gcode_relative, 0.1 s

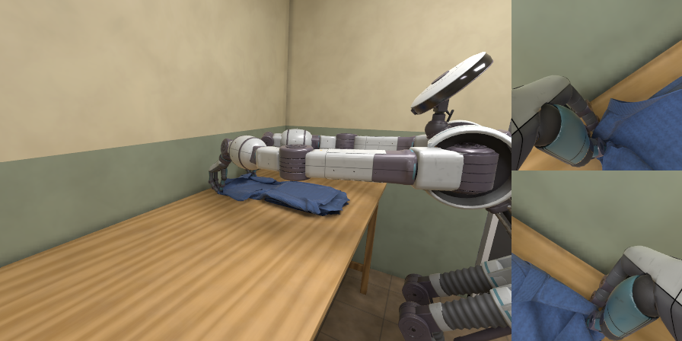R 1089 -160 36, -5 -1 -100, 100 1 -5, 0, tips 22 47 154, 30 65 156, 5 63 154. L 1083 149 34, -5 1 -100, -100 1 5, 0, tips 22 -50 153, 30 -71 154, 5 -65 155. Base. Camera 205 1107 454, 54 -80 -24, -83 -56 0

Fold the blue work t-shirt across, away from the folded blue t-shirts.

T1 G91 G1 X0.7 Y-0.7 Z1.0 A0.0 B0.0 C0.0 S23.1
T1 M100 (thumb) -0.5 -5.2 0.6
T1 M100 (index) 0.5 4.1 1.0
T1 M100 (middle) -0.7 6.6 0.5
T2 G91 G1 X0.0 Y0.0 Z1.0 A0.0 B0.0 C0.0 S24.4
T2 M100 (thumb) 0.2 3.8 0.5
T2 M100 (index) 0.1 -2.1 0.5
